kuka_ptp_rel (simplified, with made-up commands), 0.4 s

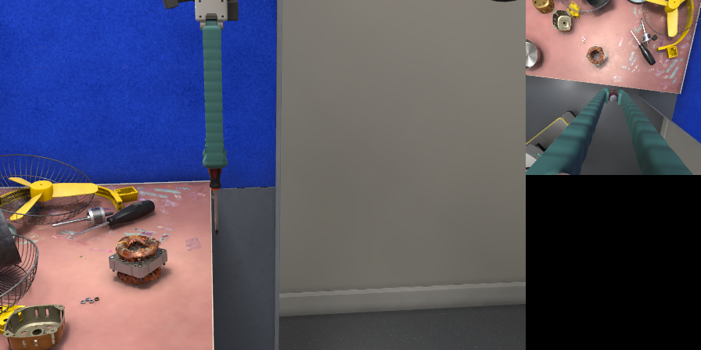R joints -11 41 51 0 87 146, 1062 194 967, 0 0 -100, 71 -70 0, 25. Torso joints 232. Camera 246 1014 1363, 60 -71 -36, -77 -64 0

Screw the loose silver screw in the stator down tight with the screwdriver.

PTP_REL {A1 -0.38, A2 0.89, A3 -7.02, A4 0.05, A5 5.82, A6 -10.52}
GRIP(1.4)
